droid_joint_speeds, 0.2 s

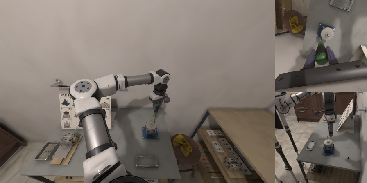R joints -23 109 89 105 71 86 -96, 652 -248 269, 0 0 -100, -25 97 0, 33. Torso joints 665. Base. Camera 255 -20 713, 79 -19 -58, -23 -97 0

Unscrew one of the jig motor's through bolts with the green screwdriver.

[-0.01, 0.01, -0.05, -0.01, -0.02, 0.05, -1.17, 0.78, 0.001, 0.000, 0.000, 0.00]
